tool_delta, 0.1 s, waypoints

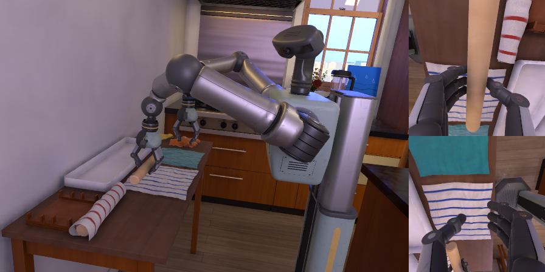R -53 373 1282, 1 100 -1, 99 -1 -13, 40, tips 0 -30 145, 23 28 147, 0 28 146, -23 28 146. L -185 425 1036, -6 100 0, -99 -6 14, 29, tips 0 24 144, 23 -23 146, 0 -23 146, -23 -23 146. Base. Camera 545, 2 27 96, 100 -8 0

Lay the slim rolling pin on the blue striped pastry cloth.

R500500500501500500499t500500500i500500500m500500500r500500500 L500500500500500500485t500480492i500511496m500510497r500512497 B486400502
